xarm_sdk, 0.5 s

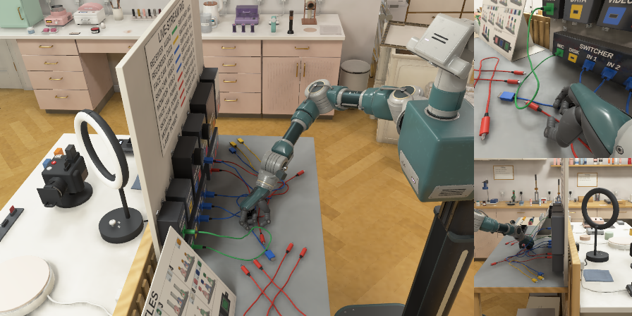R 514 -60 2, -16 50 -85, 96 29 -1, 9, tips 17 30 107, 18 64 108, 6 44 74, -10 40 66, -21 39 60. Base. Camera 576 896 972, 0 -81 -58, -100 3 -3
arm.set_servo_cartesian([514.4, -60.2, 1.8, -179.7, -31.7, 106.7])
arm.set_gripper_position(83)
arm.move_thumb(17.4, 29.5, 107.0)
arm.move_index(17.6, 64.2, 107.6)
arm.move_middle(6.2, 43.6, 74.3)
arm.move_ring(-9.8, 39.7, 66.1)
arm.move_little(-21.5, 39.1, 59.9)
base.move(0.0, 0.0, 0.0)

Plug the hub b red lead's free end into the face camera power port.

arm.set_servo_cartesian([510.7, -48.0, -3.0, -179.6, -31.7, 106.6])
arm.set_gripper_position(82)
arm.move_thumb(17.1, 29.4, 106.3)
arm.move_index(17.6, 63.6, 107.9)
arm.move_middle(6.1, 44.1, 74.3)
arm.move_ring(-9.9, 39.7, 66.1)
arm.move_little(-21.9, 39.1, 59.5)
